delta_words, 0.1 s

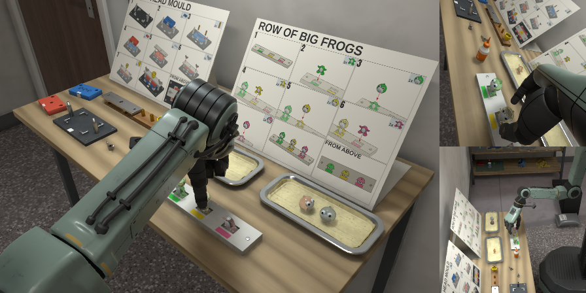R -48 485 552, -1 100 -3, 2 3 100, 26, tips 19 25 149, 20 88 150, 8 52 89, -14 48 79. Camera 551, -2 57 82, 100 3 0

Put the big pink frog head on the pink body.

R right 9 up 18 ccw 1 close 1t500502500i500500500m500500501r500500500
